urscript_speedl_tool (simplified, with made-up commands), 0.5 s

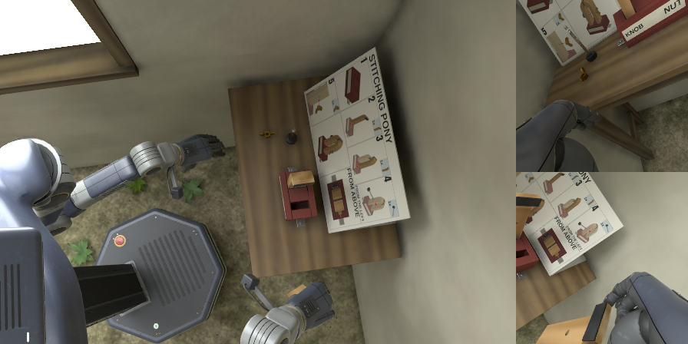R 105 1073 -90, 3 99 -10, 85 3 53, 29, tips 15 15 124, 14 74 125, 6 45 63, -10 43 56, -22 41 51. L -161 1334 270, 1 100 1, -90 1 -43, 96, tips 15 12 123, 21 -106 124, 4 -106 125, -13 -107 122, -28 -104 102. Base. Camera 2169, 0 98 18, 100 0 0

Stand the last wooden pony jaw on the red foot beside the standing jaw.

right: speedl(in_tool([0.162, 0.105, -0.073, 0.02, -0.08, 0.37]), a=5)
right: rq_move(217)
right: set_thumb([0.000, 0.000, 0.000])
right: set_index([0.001, -0.002, 0.000])
right: set_middle([0.000, 0.000, 0.000])
right: set_ring([0.001, 0.003, -0.002])
right: set_little([0.000, 0.000, 0.000])
left: speedl(in_tool([-0.001, -0.001, 0.000, 0.00, 0.00, 0.00]), a=5)
left: rq_move(0)
left: set_thumb([0.000, 0.000, 0.000])
left: set_index([0.000, 0.000, 0.000])
left: set_middle([0.000, 0.000, 0.000])
left: set_ring([0.000, 0.000, 0.000])
left: set_little([0.000, 0.000, 0.000])
set_base([0.000, 0.000, 0.000])
